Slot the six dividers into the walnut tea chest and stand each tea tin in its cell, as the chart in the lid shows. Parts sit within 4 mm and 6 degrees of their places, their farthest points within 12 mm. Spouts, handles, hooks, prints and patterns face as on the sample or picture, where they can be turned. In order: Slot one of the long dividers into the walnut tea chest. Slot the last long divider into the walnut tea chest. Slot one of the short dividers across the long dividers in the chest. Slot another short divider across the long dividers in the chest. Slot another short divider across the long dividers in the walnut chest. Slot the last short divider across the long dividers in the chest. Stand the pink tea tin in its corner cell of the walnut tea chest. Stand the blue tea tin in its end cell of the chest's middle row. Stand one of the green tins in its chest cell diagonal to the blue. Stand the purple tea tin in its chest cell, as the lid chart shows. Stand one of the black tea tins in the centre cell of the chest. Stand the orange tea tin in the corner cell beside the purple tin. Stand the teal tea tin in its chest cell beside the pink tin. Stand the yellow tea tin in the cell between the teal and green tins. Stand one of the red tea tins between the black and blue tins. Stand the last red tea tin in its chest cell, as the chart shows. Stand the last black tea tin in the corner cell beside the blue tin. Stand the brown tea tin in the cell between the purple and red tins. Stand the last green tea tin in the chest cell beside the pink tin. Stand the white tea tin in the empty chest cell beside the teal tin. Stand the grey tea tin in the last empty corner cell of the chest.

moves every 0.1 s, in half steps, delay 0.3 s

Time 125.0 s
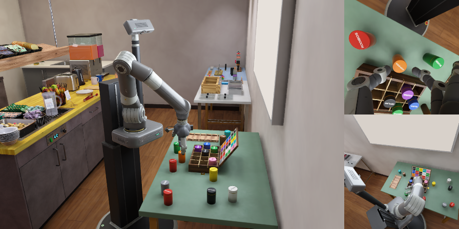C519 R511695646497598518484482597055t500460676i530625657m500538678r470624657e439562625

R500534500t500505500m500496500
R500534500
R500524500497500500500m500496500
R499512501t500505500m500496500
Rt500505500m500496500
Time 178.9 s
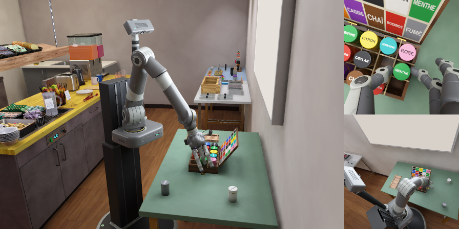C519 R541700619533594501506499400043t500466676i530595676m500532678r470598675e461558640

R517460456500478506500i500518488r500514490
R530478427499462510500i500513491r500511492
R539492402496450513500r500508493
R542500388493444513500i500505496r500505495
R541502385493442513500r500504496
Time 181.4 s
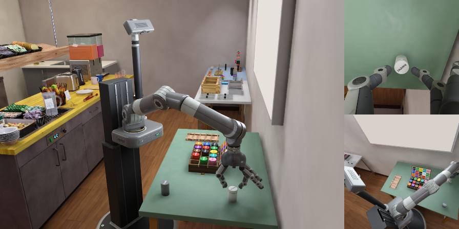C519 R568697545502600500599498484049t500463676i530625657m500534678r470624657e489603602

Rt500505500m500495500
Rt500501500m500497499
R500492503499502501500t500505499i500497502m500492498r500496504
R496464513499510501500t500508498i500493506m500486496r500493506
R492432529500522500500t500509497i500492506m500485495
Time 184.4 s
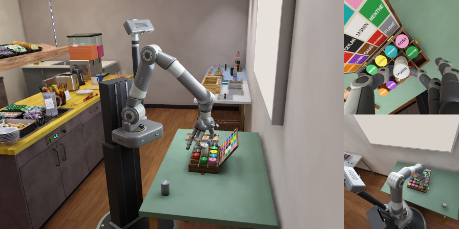C519 R544686631498600499417498445037t500468676i530594677m500529678r470598675e472556660

R500546500
R500538500
R500526500
R500512500
hold
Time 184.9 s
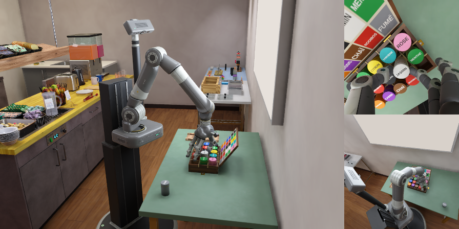C519 R544697631498600499417498445037t500468676i530594677m500529678r470598675e479559658

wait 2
R500502500t500505499m500492498
Rt500499500m500499500
Rt500498500m500501500
Rt500497500m500503500
Rt500496500m500504500
R500496500t500493500i500509496m500508500r500508496
R500474500t500493500i500517491r500515491
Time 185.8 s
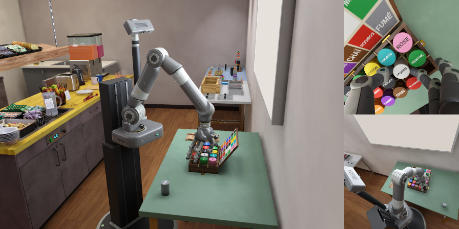C519 R544699631499600499417498445040t500467676i530594677m500530678r470598675e480560658

R497454497500498500500t500495500i500521488r500516490
R484454485500490500500t500498500i500520486r500513491
R472466466500480500500r500513490
R454484441501466501500i500509492r500511491
R438496423501454501500i500506495
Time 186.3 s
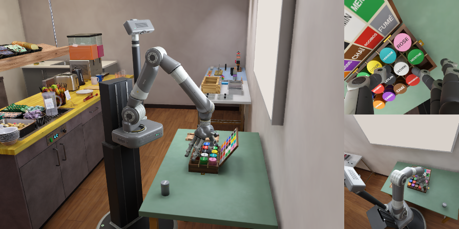C519 R543693631499600498418498443055t500460676i530612667m500538678r470612667e474557659

R428500413500448500500
R425500411500446500500r500502498
R426500409500446500500
R428500408499446501500
R426500409499444501500
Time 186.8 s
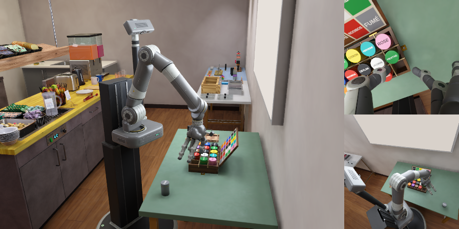C519 R528690612500600499446499416056t500459676i530624657m500538678r470624658e466555654

R426500409499444501500
R426500409497446500500
R426500409499446499500
R426500409500446500500
R428502413499448501500
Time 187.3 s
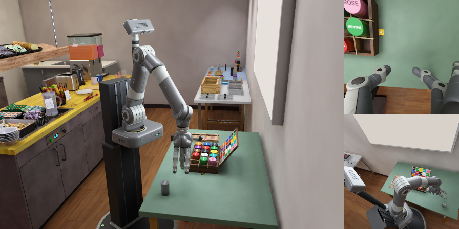C519 R507690587500600498495498400056t500459676i530624657m500538678r470624657e460556645

R442506430499456501500
R459512448499468501500e486512462
R478522471499482501500
R491528489
R499518499
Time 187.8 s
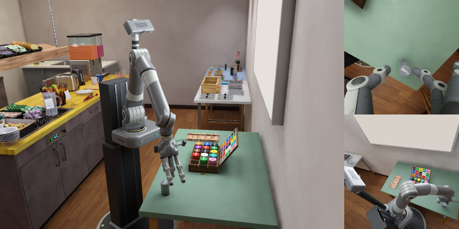C519 R489691565501600499540498409056t500459676i530624657m500538678r470625657e456559633

hold
hold
R499518501t500504500m500496500
R500534503t500505500m500495500
R500534503m500495500
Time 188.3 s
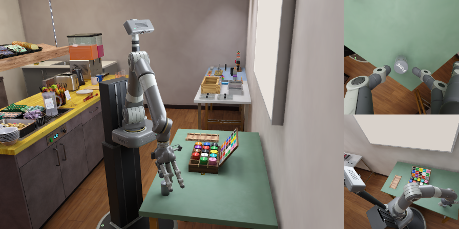C519 R487695562501600499545498411056t500459676i530624657m500538678r470625657e456560631

R500524500t500505500m500495500
R500512500t500505500m500495500
Rt500505500m500495500
Rt500505500m500495500
R499492501t500501500m500498500
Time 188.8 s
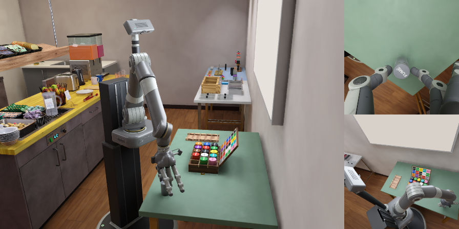C519 R487702562501600499545498411045t500465676i530624657m500533678r470625657e458563627

R502468504500494500500t500503499i500498502m500493498r500498502
R507440512500482500500t500507498i500493506m500487496r500493506
R519418526499458499500t500509497m500484495
R530410541500436500500i500493506m500486496r500492506
R534430551500422503500t500510498i500492506m500485496r500492506
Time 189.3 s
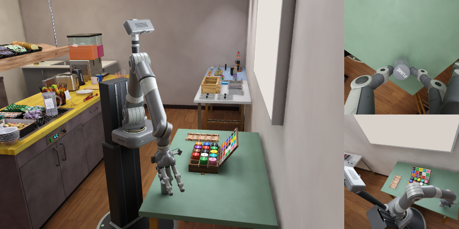C519 R487697563501600498548498412039t500467676i530624658m500530678r470624657e456560631

R537462554500414503500t500510498i500492506r500492506
R540486554501412501500i500492506r500492505
R539496555503412500500i500492505r500492505
R539500555500414500500r500492505
R539502555500414500500i500498501r500492505
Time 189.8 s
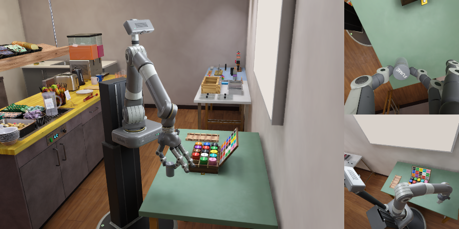C519 R495680574502600498589498454037t500468676i530613666m500529678r470613666e451554644

R539500555501414501500i500496502r500492505
R537500554501414501500i500495503r500493504
R539500555500412500500
R539500555501412499500
R539500555500414500500
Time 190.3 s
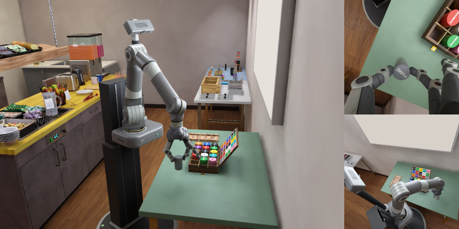C519 R507680591501600500590499543037t500468676i530605672m500529678r470600674e451553649

R539500552500414500500
R540498554501414501500
R539500555501414501500
R539500555501414499500
R537500554501416499500
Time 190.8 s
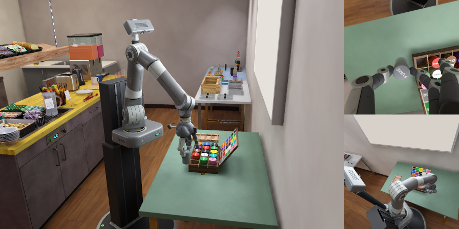C519 R517680606501600501528499596037t500468676i530601674m500529678r470597676e453552652

R534500546500426500500
R527502536500442500500
R515510522501466499500
R505516510501488499500
R501512501
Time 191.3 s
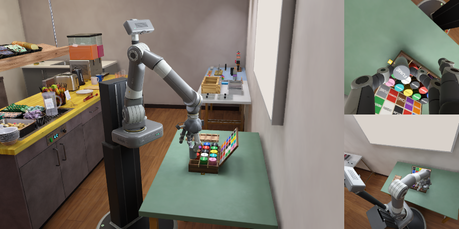C519 R527680619499600501458499591037t500468676i530601674m500529678r470597676e455553652

hold
hold
hold
R499500499500500500500
R499504499
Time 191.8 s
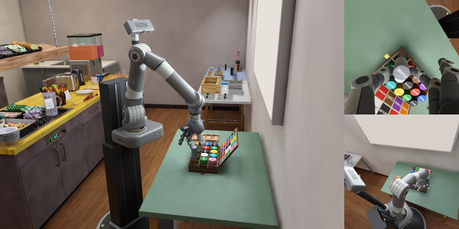C519 R529683622499600501445499583037t500468676i530601674m500529678r470597676e456554650

R500518497
R501534496501500499500
R501540496
R499538499
R497542500
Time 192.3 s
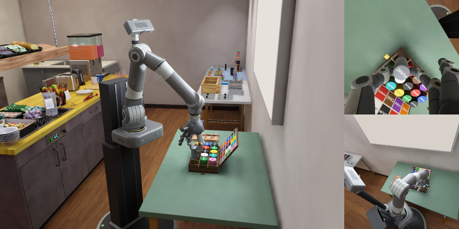C519 R529685621499600501445499583037t500468676i530601674m500529678r470597676e457554649

R499546501
R500538500
R500526500
R500512500500500500500
hold
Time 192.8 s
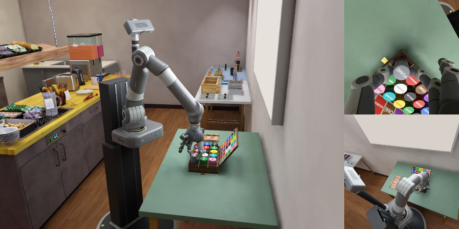C519 R529698621500600502445498583037t500468676i530601674m500529678r470597676e463558640

hold
hold
R500502500t500505499m500492498
Rt500499500m500499500
Rt500498500m500501500
Rt500497500m500503500
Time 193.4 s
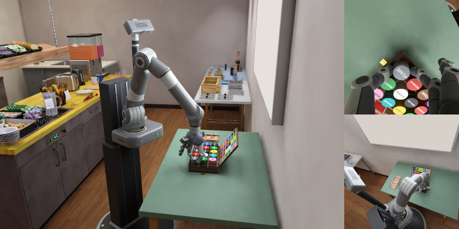C519 R529700621500600502445498583037t500468676i530601674m500529678r470597676e464559639

Rt500496500m500504500
R500496500t500494500i500507496m500506500r500508496
R499470501t500496500i500513491r500516491
R500442500i500518488m500503500r500516490
R500412500i500516488r500513491
R500394500i500512491
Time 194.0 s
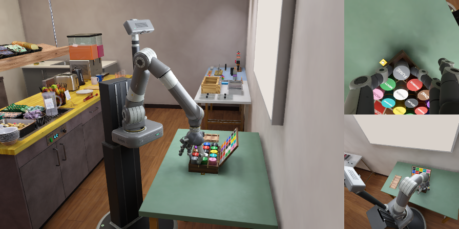C519 R529699621500600502445498583048t500463676i530603673m500535678r470601674e463558640

R500388500500500503500i500506495r500507495
R501392501r500507495
R501416501500500503500i500504497r500505496
R500444500r500505496
R500472500r500505496
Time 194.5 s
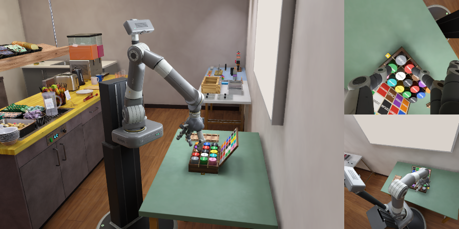C519 R529673621500600502445498583052t500462676i530622659m500536678r470615665e452551657

R501492499
Rr500505496
Rr500504496
hold
hold
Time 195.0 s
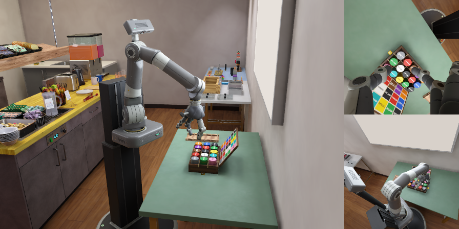C519 R529662621499600502445498583052t500462676i530624658m500536678r470621661e450551660

hold
hold
hold
hold
hold
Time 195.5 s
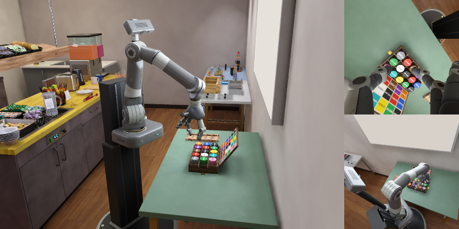C519 R529663621499600502445498583052t500462676i530624658m500536678r470624657e450551660

hold
hold
hold
hold
hold
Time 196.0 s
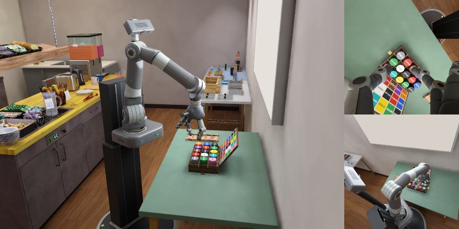C519 R529663621499600502445498583052t500462676i530624658m500536678r470624657e450551660

done
